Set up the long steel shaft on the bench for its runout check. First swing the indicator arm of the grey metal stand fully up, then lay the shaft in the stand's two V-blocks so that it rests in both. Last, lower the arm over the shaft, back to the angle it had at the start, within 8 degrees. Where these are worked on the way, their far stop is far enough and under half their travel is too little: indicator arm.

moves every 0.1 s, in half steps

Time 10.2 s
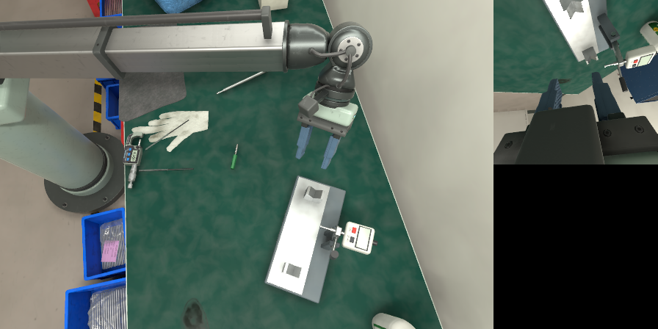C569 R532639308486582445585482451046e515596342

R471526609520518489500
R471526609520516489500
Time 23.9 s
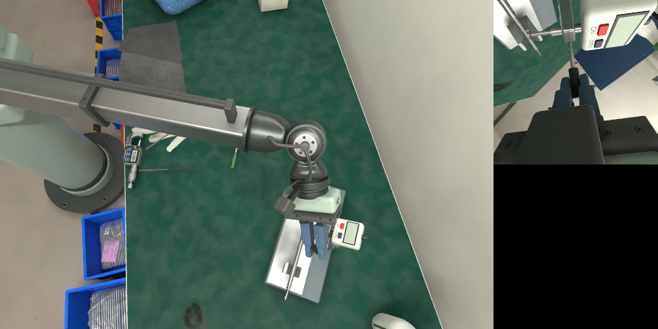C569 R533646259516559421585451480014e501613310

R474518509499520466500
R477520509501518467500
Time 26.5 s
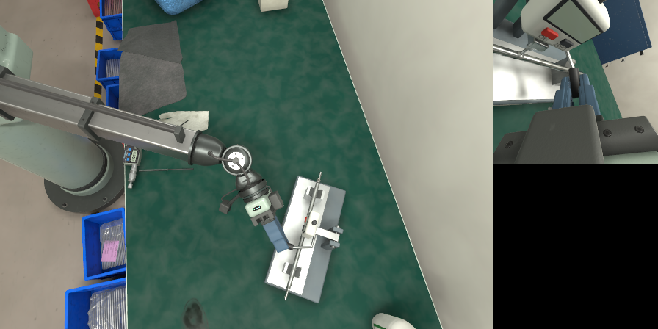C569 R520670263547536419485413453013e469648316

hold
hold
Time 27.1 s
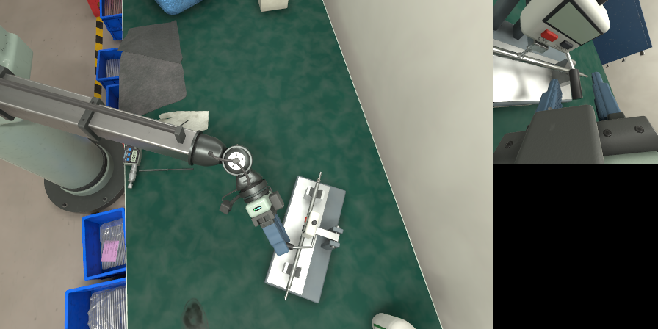C569 R520670263547536419484414452045e469647316

R491494513
R483488525
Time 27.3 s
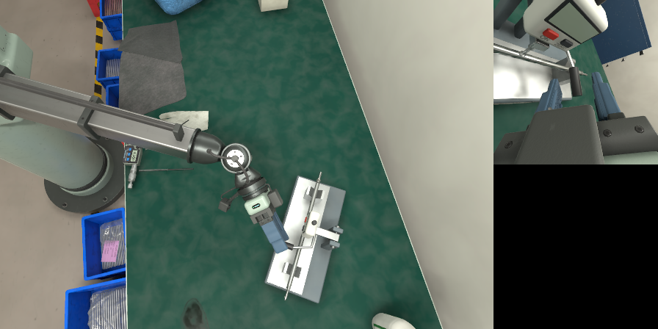C569 R519669265547536419484413452045e468647317

R474478541
R467464555500500500523
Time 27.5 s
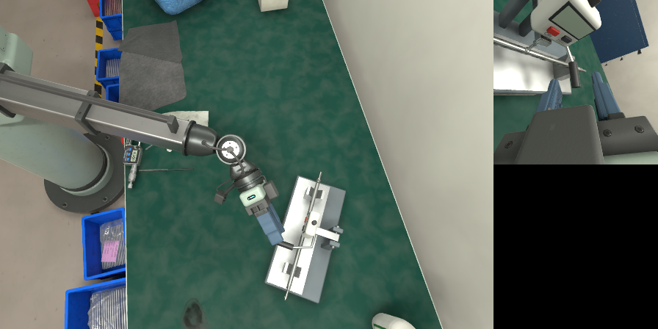C569 R516666270547536419484413452045e466645321

R463448562
R465436561500500500540
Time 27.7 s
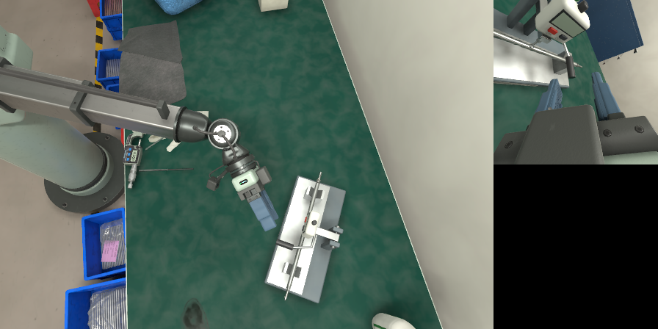C569 R512660277547536419484414452045e461640327

R468430553500500500540
R475436543500500500540
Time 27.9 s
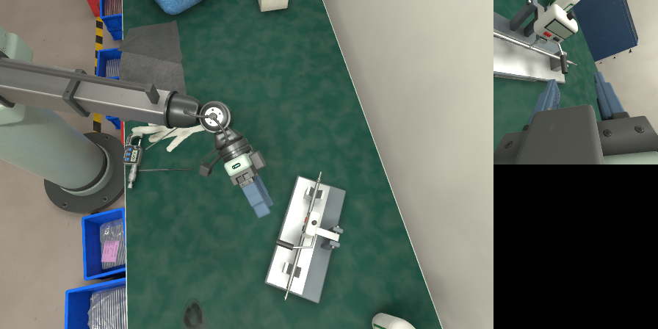C569 R509652283547536419484414452056e458633332

R481448531500500500540
R489468519500500500533
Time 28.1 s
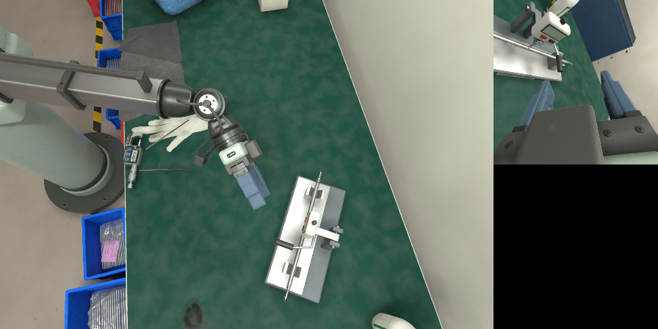C569 R507647286547536420484414452074e455628336

R496484509
hold
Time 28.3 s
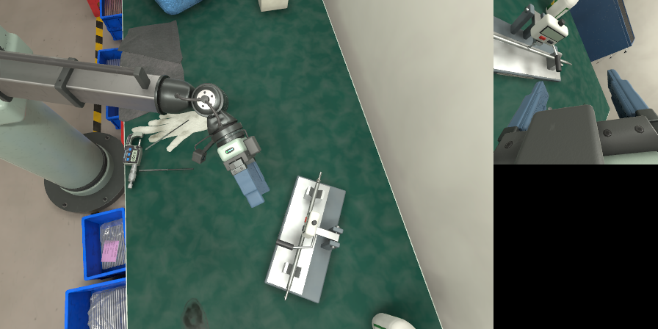C569 R506646286547536419484414452092e455626337

hold
R500500500
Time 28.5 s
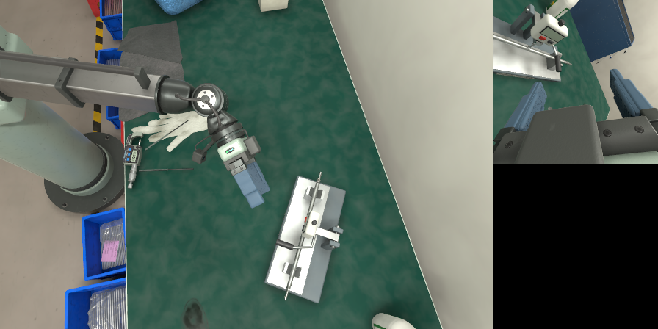C569 R507646286547536419484414452093e455626337

hold
hold
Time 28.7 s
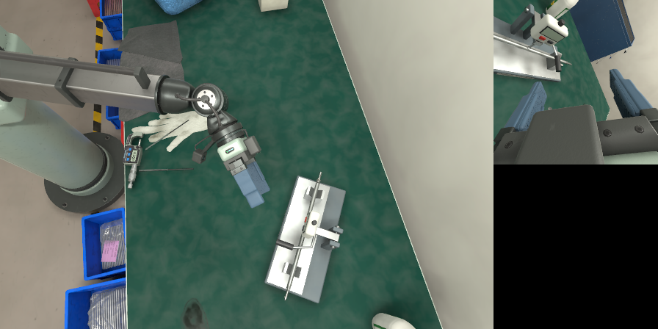C569 R506646286547536419484414452093e455626337

hold
hold
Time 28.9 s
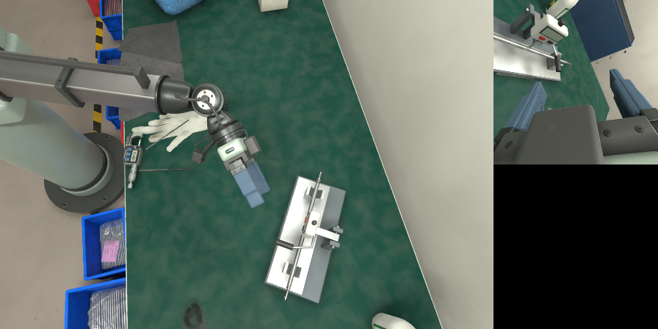C569 R506646286547536419484414452093e455626337

hold
hold
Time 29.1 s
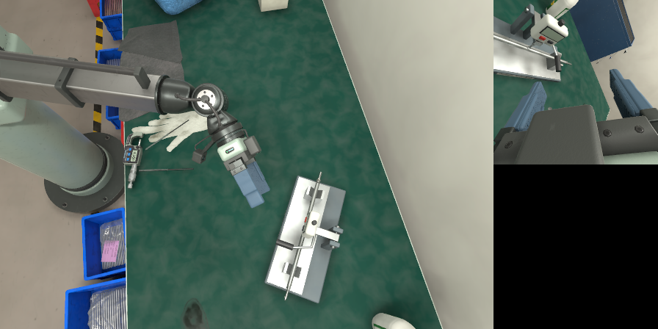C569 R506646286547536419484414452093e455626337

done
